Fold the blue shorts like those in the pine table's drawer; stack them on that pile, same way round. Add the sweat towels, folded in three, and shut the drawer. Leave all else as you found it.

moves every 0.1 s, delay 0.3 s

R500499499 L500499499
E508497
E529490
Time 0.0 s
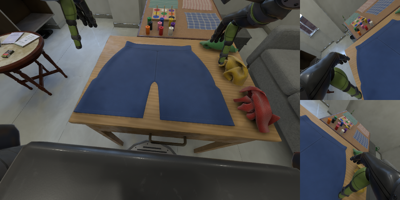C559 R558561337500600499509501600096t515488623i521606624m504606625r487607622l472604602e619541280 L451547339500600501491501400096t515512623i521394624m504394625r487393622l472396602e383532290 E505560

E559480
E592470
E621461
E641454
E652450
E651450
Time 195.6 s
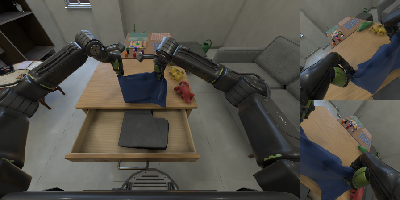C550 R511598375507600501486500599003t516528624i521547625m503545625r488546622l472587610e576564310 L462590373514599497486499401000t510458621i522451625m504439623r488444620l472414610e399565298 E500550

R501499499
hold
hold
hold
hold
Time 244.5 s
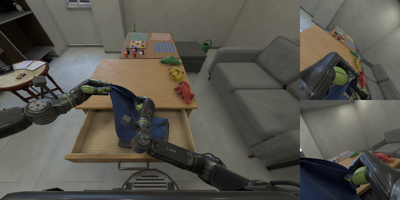C550 R485605340448537577569465563000t515534626i522550626m502549625r488546622l473588610e561625268 L457579337596519522524492403000t514463625i522449626m501449626r488453622l472451609e367554249 E500550

R509480503494489493500 L500490505501505503500
R509480503494489493500 L500490504501505504500
R508480502494490493500e514484523 L500491504501505504500
R507479503494490493500 L500490505501505504500
R507479503494489492500 L500490505501505504500
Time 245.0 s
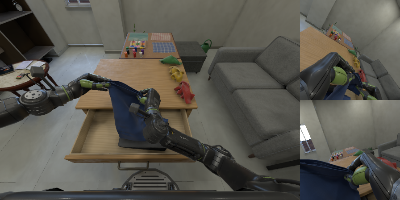C550 R489596342441552562552465578001t517534626i522550626m507549626r488546622l472588610e569619276 L456575340596524514516495401000t514463625i522449626m501449626r488453622l472451609e367548251 E500550

R506479503494489492500 L500489505501505504500
R506478503494489492500 L500490504501505504500
R505477503493488492500 L500490504501505504500e503496507
R505477504492487491500 L500489505501506504500e501497505
R505477505492487491500 L500490505501506505500e502497507
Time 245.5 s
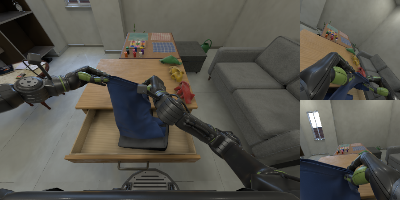C550 R492586343440567543530469590001t517534626i522550626m507549626r488546622l472588610e574609289 L456571342595531505507497400000t514463625i522449626m501449626r488453622l472451609e369542254 E500550

R505476505492487491500 L500489505502506505500e503495508
R505476504493487492500 L500489505501505504500e503495508
R504476503494489493500 L501488504501505504500
R504477503495491494500 L500488504501504503500
R503477503496493495500 L500487504501503502500
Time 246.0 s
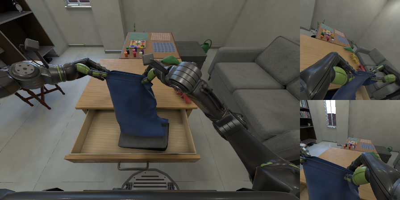C550 R494575345444581518503480598001t517534626i522551626m507549626r488546622l472588610e576593301 L456566345592539496496499400000t514463625i522449626m501449626r488453622l472451609e370540258 E500550

R503477503 L500486503
R503477502499499499500 L499484502e501500502
R502477502 L499483502e500502501
R502477502 L499483502e501502503
R503477502 L499481502e502499504
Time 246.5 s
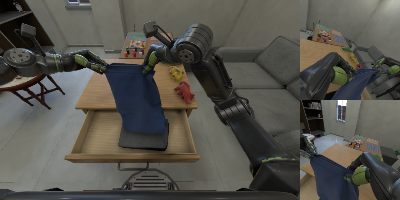C550 R495562346450586507491486599001t518534626i522551626m507548625r488546622l472588610e573581308 L456559347590542492491500400000t513462625i522449626m501449627r488453622l472451609e371538261 E500550

R503477502 L499480502500500501500e501498502
R502477502 L500478502e501499503
R502478502 L500477501e501500503
R503479502e499483504 L499478501e501497501
R502482501e505482503 L499481500
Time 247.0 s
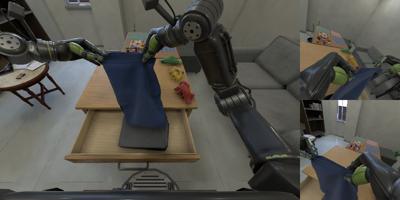C550 R495552348450586507491486599001t518534626i522551626m507548625r488546622l472588610e570572311 L456550348590543492491500400000t513462625i522449626m501449627r488453622l472451609e372537262 E500550

R503486501e506482502 L500485500
R503490501e505488501 L500489500
Re504494500
R502497500 L499497499
hold
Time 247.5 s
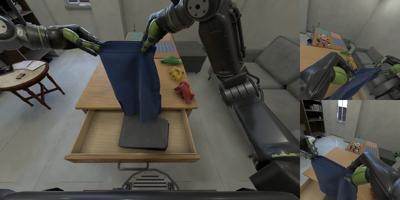C550 R495544349450586507491486599001t518534626i522551626m507548625r488546622l472588610e571563313 L456542349590543492491500400000t513462625i522449626m501449627r488453622l472451609e372535263 E500550

hold
hold
hold
hold
hold
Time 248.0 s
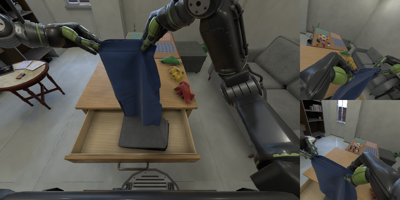C550 R495543349450586507491486599001t518534626i522551626m507548625r488546622l472588610e572563313 L456541349590543492491500400000t513462625i522449626m501449627r488453622l472451609e373535263 E500550

hold
hold
hold
hold
hold
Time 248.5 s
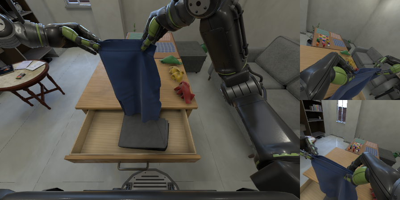C550 R495543349450586507491486599001t518534626i522551626m507548625r488546622l472588610e572563313 L456541349590543492491500400000t513462625i522449626m501449627r488453622l472451609e373535263 E500550

hold
hold
hold
hold
hold
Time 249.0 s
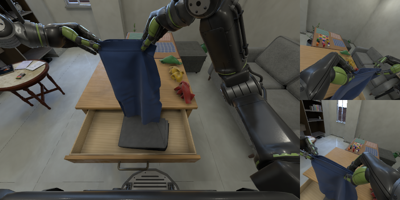C550 R495543349450586507491486599001t518534626i522551626m507548625r488546622l472588610e572563313 L456541349590543492491500400000t513462625i522449626m501449627r488453622l472451609e373535263 E500550

hold
hold
hold
hold
hold
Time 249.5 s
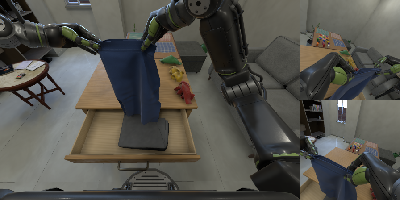C550 R495543349450586507491486599001t518534626i522551626m507548625r488546622l472588610e572563313 L456541349590543492491500400000t513462625i522449626m501449627r488453622l472451609e373535263 E500550

hold
hold
hold
hold
hold
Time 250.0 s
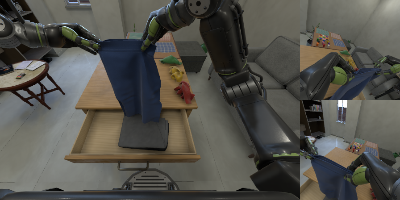C550 R495543349450586507491486599001t518534626i522551626m507548625r488546622l472588610e572563313 L456541349590543492491500400000t513462625i522449626m501449627r488453622l472451609e373535263 E500550

hold
hold
hold
hold
hold
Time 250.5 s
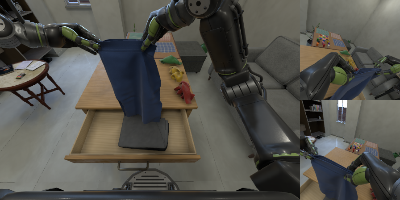C550 R495543349450586507491486599001t518534626i522551626m507548625r488546622l472588610e572563313 L456541349590543492491500400000t513462625i522449626m501449627r488453622l472451609e373535263 E500550

hold
hold
hold
hold
hold
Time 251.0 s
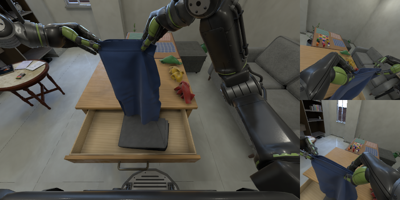C550 R495543349450586507491486599001t518534626i522551626m507548625r488546622l472588610e572563313 L456541349590543492491500400000t513462625i522449626m501449627r488453622l472451609e373535263 E500550

hold
hold
hold
hold
hold
hold
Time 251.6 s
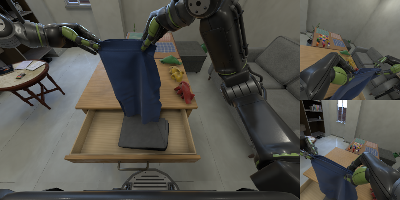C550 R495543349450586507491486599001t518534626i522551626m507548625r488546622l472588610e572563313 L456541349590543492491500400000t513462625i522449626m501449627r488453622l472451609e373535263 E500550

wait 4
R505499500 L502497499
R507498500501501499500 L505496499
R510497500501501497500 L508493499501500502500
R512496500501501496500 L510492499
R512495500502501496500 L511491499500500502500
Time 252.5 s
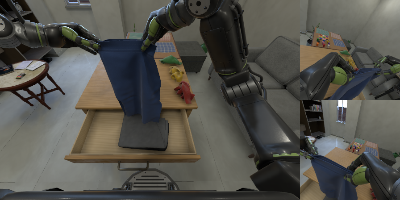C550 R495543349450586508491486599001t518534626i522551626m507548625r488546622l472588610e572562313 L456541349590542492491500400000t513462625i522449626m501449627r488453622l472451609e373534263 E500550

R512495501502500496500 L511491499500500502500
R512496501502500496500 L511490500501500502500
R512496500502501496500e510489498 L512490500501500502500
R512496500502501495500e514486497 L512490500500500502500
R513496500502501495500e513489497 L512490499500500502500
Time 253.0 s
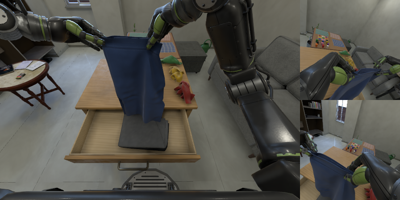C550 R501541349457590510490484598000t518534626i522551626m507548625r488546622l472588610e575559313 L462537349588546492491500400000t513462625i522449626m501449627r488453622l472451609e375530266 E500550

R512497500502501496500e510492497 L511490499501500502500
R511497500502501496500e507495498 L511490499501500502500
R512496501502500495500e507492498 L511490500501499502500
R512498501501500495500e509493498 L511492500500499502500
R511495500501501496500e510489496 L511490499500500502500
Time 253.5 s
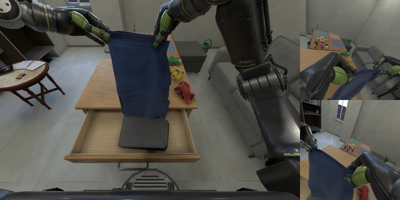C550 R506540349465593514489481597000t518534626i522551626m507548625r488546622l472588610e580554311 L468533350587549492491501400000t513462625i522449626m501449627r488453622l472451609e378525269 E500550

R510497500502501497500e509490496 L509491499
R508498500501501497500e508496497 L507494499501500501500
R506498500 L504494499501500501500
L502496499
hold
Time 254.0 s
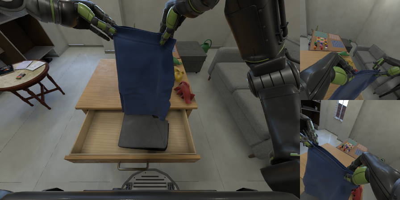C550 R511538350472595516487480597000t518534626i522551626m507549626r488546622l472588610e584548310 L473529350585552492491500400000t513462625i522449626m501449627r488453622l472451609e381519271 E500550

hold
R502500500501500500500
hold
hold
R502500500500501500500
